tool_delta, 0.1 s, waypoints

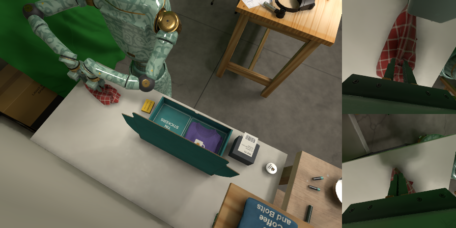R -508 1035 664, 4 100 -2, 48 -1 88, 2. L -399 1025 603, -4 100 2, 47 0 88, 21. Base. Camera 1864, 2 92 39, 100 -2 0

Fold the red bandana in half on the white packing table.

R499500500500500500498 L497500480499500500505 B500500500
